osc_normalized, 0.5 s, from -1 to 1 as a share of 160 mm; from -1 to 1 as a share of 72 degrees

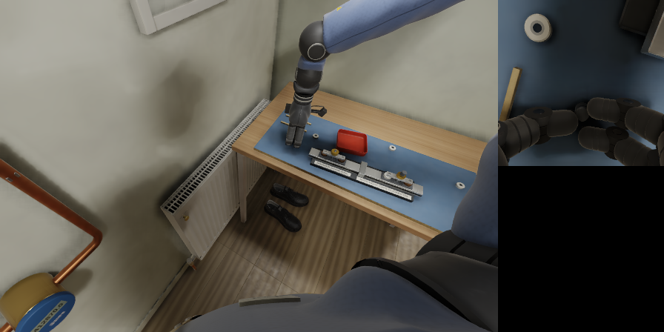R 668 -340 20, -1 1 -100, -87 49 1, 4, tips 0 -15 159, 15 15 160, -15 8 159. Base. Camera 143 -15 606, 60 -17 -78, -26 -96 1

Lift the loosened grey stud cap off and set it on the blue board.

[-0.004, 0.006, -0.022, 0.000, 0.000, 0.000, 0.90, 0.000, -0.029, 0.007, 0.000, 0.038, 0.010, 0.000, 0.011, -0.001, 0.000, 0.000, 0.000]
